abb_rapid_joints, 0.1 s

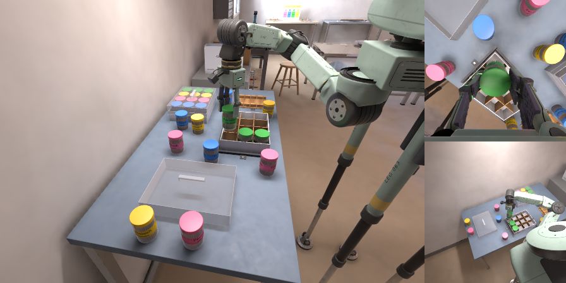R joints 66 108 -68 118 -64 100 11, 608 -13 171, 0 0 -100, 73 -69 0, 54. Torso joints 598. Base. Camera 526 656 506, 18 -80 -58, -98 -21 -1
MoveAbsJ [65.6,107.5,-67.8,117.8,-63.6,100.3,11.4], vmax, fine, tool0;
g_MoveTo 54.1;
Set_torso [597.8];
Set_base [0.0,0.0,0.0];

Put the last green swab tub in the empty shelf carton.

MoveAbsJ [65.6,107.2,-68.1,118.2,-64.0,100.0,11.6], vmax, fine, tool0;
g_MoveTo 52.2;
Set_base [0.1,0.0,0.0];
